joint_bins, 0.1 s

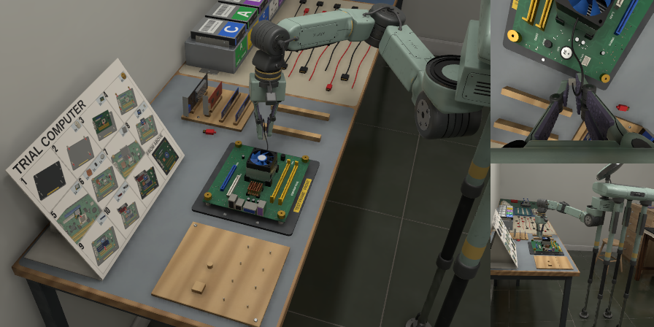R joints 63 93 -77 119 -78 94 -57, 644 -3 60, 0 11 -99, 91 41 5, 11. Torso joints 601. Base. Camera 302 1089 936, 26 -71 -65, -94 -33 -1

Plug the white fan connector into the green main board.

125 128 128 132 119 126 97 0 128 128 128 128
